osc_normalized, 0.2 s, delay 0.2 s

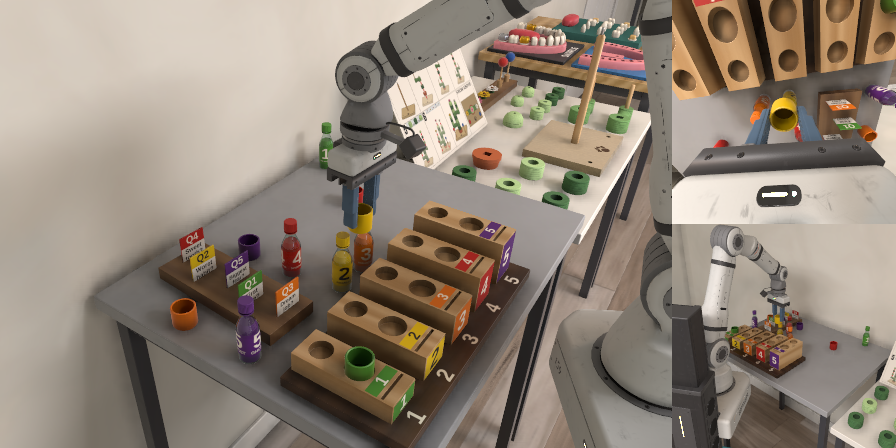R 477 -175 933, 1 -1 -100, 57 82 0, 38. Base. Camera 471 610 1417, 5 -84 -54, -100 -6 1

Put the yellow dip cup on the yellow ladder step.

[-0.119, 0.318, -0.082, 0.000, 0.000, 0.000, 0.35, 0.000, 0.000, 0.000]
